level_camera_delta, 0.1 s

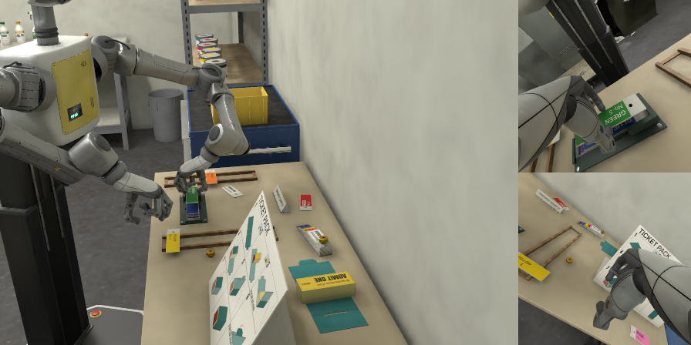R -295 664 1217, 2 100 -2, 99 -2 14, 28, tips 15 20 122, 17 82 123, 7 47 80, -11 43 71. L -248 800 1663, -3 100 6, 99 2 15, 19, tips 16 -26 122, 18 -74 124, 7 -48 68, -11 -47 60. Base. Camera 856, -1 40 92, 100 2 0

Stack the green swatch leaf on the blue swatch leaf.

R500500500500500500501t500500500m500500500r500500500 L500504500500500500485t501489497i502511496m500500500r500500500 B500500500
